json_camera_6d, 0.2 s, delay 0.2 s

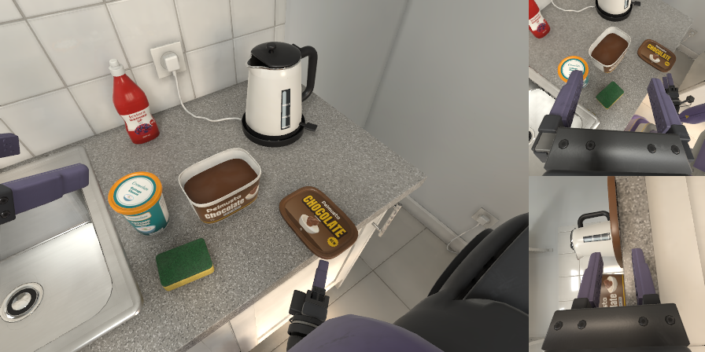R 109 183 539, 31 -73 61, 0 64 77, 30. L -181 -11 220, 35 -29 89, 91 34 -25, 68. Camera 535, 0 -64 -77
{"right": {"position": [0.109, 0.183, 0.539], "rotation": [0.951, 0.237, -0.199, 0.002, 0.640, 0.768], "gripper": 0.030}, "left": {"position": [-0.181, -0.011, 0.220], "rotation": [0.228, -0.897, -0.380, 0.908, 0.337, -0.249], "gripper": 0.068}}

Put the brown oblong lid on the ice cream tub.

{"right": {"position": [0.114, 0.166, 0.552], "rotation": [0.951, 0.237, -0.199, 0.002, 0.641, 0.768], "gripper": 0.023}, "left": {"position": [-0.181, -0.011, 0.220], "rotation": [0.229, -0.896, -0.380, 0.908, 0.337, -0.249], "gripper": 0.068}}
